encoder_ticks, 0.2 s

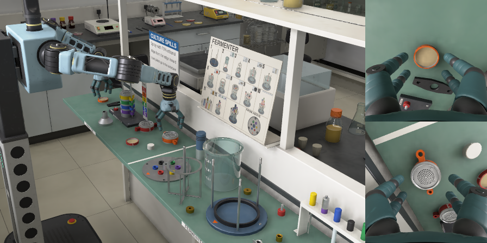R joints 83 43 -108 76 -90 67 50, 537 -268 74, 0 0 -100, -96 27 0, 77, tips 18 -46 131, 19 47 131, -19 47 131, -19 -47 131. L joints 83 64 -113 93 -95 62 50, 456 363 51, 0 0 -100, 94 34 0, 61, tips 18 38 131, 19 -39 131, -19 -39 131, -19 39 131. Torso joints 760. Base. Camera -364 -1909 925, 46 79 -41, 86 -51 0
2996,2536,822,2917,1027,2809,2619,77,18,-46,131,19,47,131,-19,47,131,-19,-47,131,2994,2780,767,3104,967,2749,2619,61,18,38,131,19,-39,131,-19,-39,131,-19,39,131,760,0,0,2048

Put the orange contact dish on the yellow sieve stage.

2996,2536,822,2917,1027,2810,2619,77,18,-47,131,19,47,130,-19,47,131,-19,-47,131,2960,2756,761,3070,963,2711,2617,60,18,38,131,19,-38,131,-19,-38,131,-19,38,131,760,0,0,2048
